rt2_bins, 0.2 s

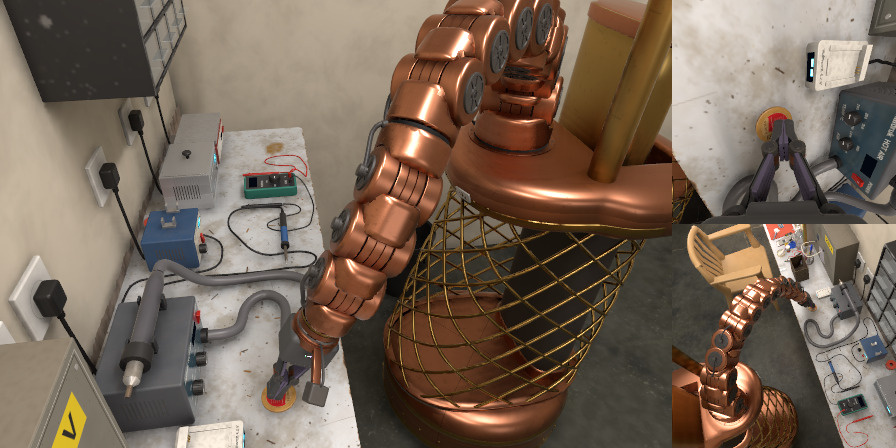R 589 456 28, 47 0 -88, 88 0 47, 0. Camera 555 885 645, -11 -80 -60, -99 14 -1

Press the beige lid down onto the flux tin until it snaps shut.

0 128 128 121 128 128 128 255
